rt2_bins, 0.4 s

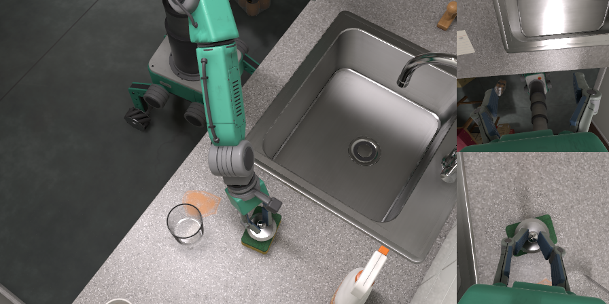R 589 -637 228, 40 -18 -90, -43 -90 0, 19. L 471 -55 372, 0 0 -100, 0 -100 0, 116. Camera 736 -965 1403, -23 35 -91, 89 46 -5

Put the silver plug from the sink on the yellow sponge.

0 128 128 126 129 128 128 163 128 128 128 128 128 128 0
